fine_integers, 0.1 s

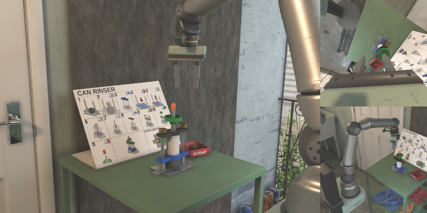R 504 -66 306, 1 0 -100, 85 53 1, 50. Camera -201 701 450, 72 -67 -20, -68 -73 1
50358,-6571,30582,15254,27389,41,4988

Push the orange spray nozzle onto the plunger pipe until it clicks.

48546,-6305,30723,15278,27447,-5,4988
